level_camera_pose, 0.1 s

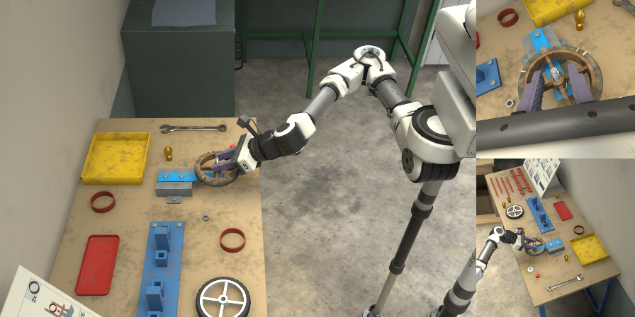R -53 914 934, -80 56 21, 25 0 97, 35. Base. Camera 1013, 0 69 72, 100 0 0
R487729484420556521525500597035 B500500500

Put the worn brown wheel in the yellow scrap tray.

R487729484420556521525500597000
